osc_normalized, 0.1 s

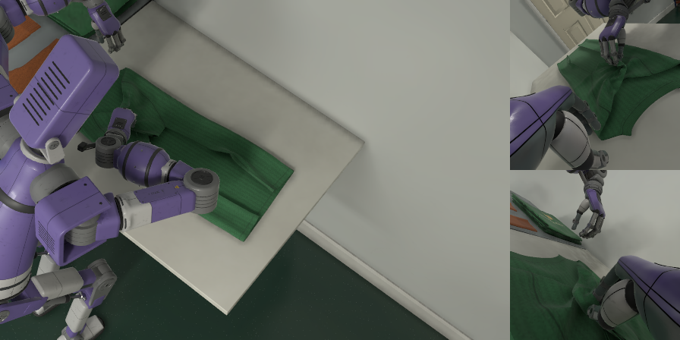R 403 109 835, 34 27 -90, 70 56 43, 0, tips 15 45 122, 19 58 126, 4 54 124, -13 50 122. L 516 348 898, 0 0 -100, -8 100 0, 32, tips 15 -23 124, 21 -70 125, 4 -71 125, -12 -71 122. Base. Camera -159 -859 2507, 40 31 -86, 75 -66 11

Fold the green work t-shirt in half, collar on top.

[0.000, 0.000, 0.000, -0.008, 0.011, 0.000, 1.00, -0.010, -0.081, 0.044, 0.005, 0.050, 0.026, -0.004, 0.026, 0.015, 0.000, 0.023, 0.000, 0.000, 0.000, 0.000, 0.000, 0.000, 0.000, 0.33, 0.000, 0.000, 0.000, 0.000, 0.000, 0.000, 0.000, 0.000, 0.000, 0.000, 0.000, 0.000, 0.000, 0.000, 0.000]
